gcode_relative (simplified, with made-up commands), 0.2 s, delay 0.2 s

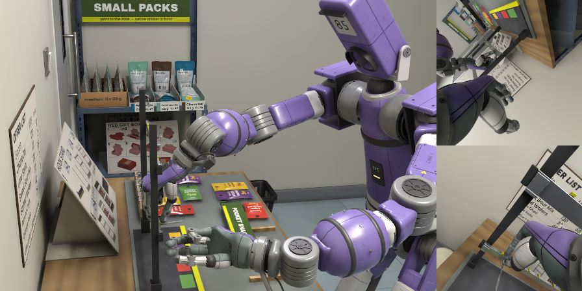R 702 -1 195, 3 -1 -100, 96 -29 3, 0, tips 15 37 124, 16 58 125, 7 45 63, -10 43 56. L 766 267 252, 99 -11 11, 10 99 11, 40, tips 15 -19 125, 24 -74 125, 7 -74 125, -10 -40 66. Base. Camera 1110 1102 757, -43 -85 -31, -89 45 2

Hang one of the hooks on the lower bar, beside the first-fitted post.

T1 G91 G1 X-0.7 Y-0.7 Z0.0 A0.0 B0.0 C0.0 S0.4
T2 G91 G1 X0.0 Y0.0 Z0.0 A0.0 B0.0 C0.0 S40.3
